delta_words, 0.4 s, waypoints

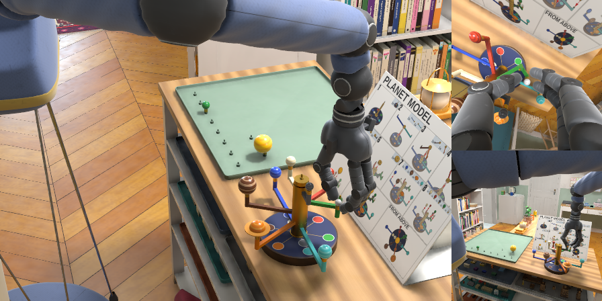R 228 897 1247, 0 100 0, 65 0 -76, 18, tips 0 -21 176, 15 15 176, -15 24 178. Base. Camera 1047, 0 53 85, 100 1 0

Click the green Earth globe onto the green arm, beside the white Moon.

R up 4 tipaway 0 open 11t500495500i500510502m500502500 B500500500
